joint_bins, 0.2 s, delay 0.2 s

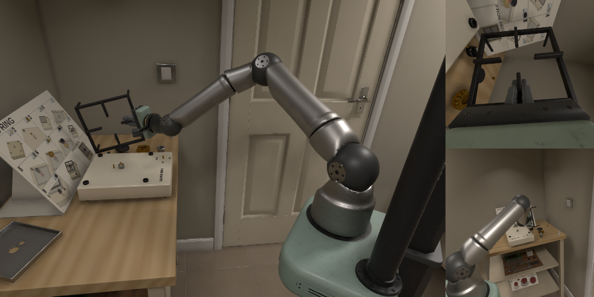R joints 31 60 46 90 6 -43 38, 835 -25 175, 99 -4 -15, 16 16 98, 8. Torso joints 549. Base. Camera 25 686 582, 43 -78 -45, -87 -50 4

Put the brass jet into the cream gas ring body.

128 132 127 127 125 126 129 0 128 128 128 128
